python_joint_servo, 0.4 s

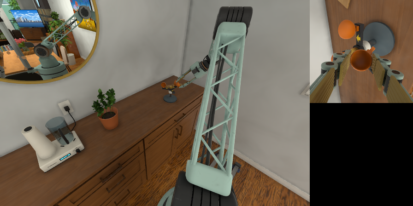R joints 65 53 76 -131 -62 -2, 627 -760 200, 61 28 -74, -79 13 -60, 48. Torso joints 250. Camera 41 149 778, 56 -56 -61, -70 -71 0
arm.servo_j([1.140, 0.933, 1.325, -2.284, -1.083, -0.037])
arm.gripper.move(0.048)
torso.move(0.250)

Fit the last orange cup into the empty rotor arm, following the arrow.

arm.servo_j([1.164, 0.980, 1.325, -2.169, -1.278, 0.077])
arm.gripper.move(0.038)
